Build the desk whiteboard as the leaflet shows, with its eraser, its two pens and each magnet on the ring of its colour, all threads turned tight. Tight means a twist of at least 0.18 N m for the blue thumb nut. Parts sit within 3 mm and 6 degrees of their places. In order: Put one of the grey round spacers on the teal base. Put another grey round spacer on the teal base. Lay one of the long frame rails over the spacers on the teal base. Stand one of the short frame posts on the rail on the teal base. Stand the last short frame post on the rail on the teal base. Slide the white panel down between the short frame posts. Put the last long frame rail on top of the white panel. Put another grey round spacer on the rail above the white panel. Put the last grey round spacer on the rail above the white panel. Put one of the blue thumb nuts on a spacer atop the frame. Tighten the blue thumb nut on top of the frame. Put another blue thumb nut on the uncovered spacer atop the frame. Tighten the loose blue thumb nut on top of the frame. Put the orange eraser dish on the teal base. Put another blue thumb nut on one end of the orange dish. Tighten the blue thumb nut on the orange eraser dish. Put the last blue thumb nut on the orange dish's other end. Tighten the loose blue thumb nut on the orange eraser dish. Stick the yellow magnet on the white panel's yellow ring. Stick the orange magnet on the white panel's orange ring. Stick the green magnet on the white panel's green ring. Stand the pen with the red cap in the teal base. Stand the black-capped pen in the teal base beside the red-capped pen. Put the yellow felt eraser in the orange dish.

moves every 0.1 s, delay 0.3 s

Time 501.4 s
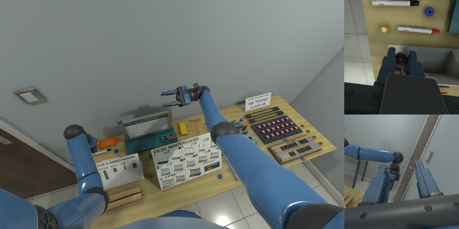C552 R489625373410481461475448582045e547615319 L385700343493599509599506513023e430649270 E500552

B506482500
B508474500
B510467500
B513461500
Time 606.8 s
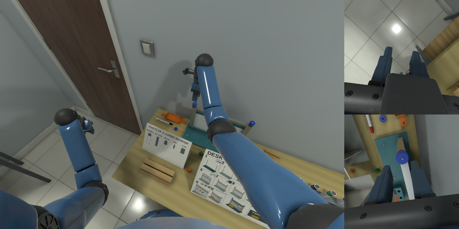C552 R534648398497600507547495588033e544613320 L387671356487595529599510511033e429647275 E500552

R500494490512502507500 L513499488497514500500
R498492488510501506500 L511499490497511500500
R496492488508500504500 L509500493498509499500
R496493489506499503500 L506500495499507499500
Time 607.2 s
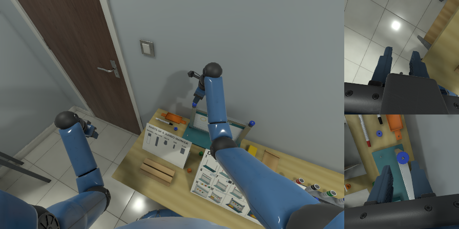C552 R534648396487596525551485585033e547626309 L393671351493596527599510489033e431649271 E500552

R497495493504499502500 L503499497499504500500
hold
hold
L500500500
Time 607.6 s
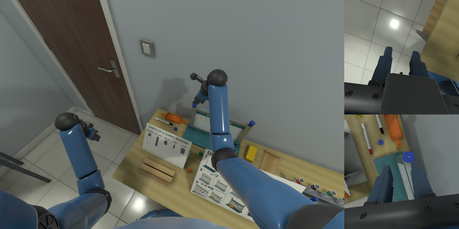C552 R533644390481590538552477582033e549634301 L397671347498597525596509473033e432650270 E500552

hold
hold
hold
L501500500
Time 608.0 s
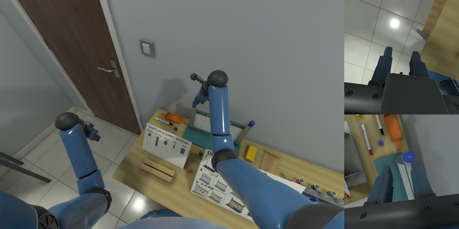C552 R533644390480590538552476582033e549635300 L398671347497597524596509473033e432650270 E500552

L501500500
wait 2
B500501498
B500502492
B499504482
B499507473
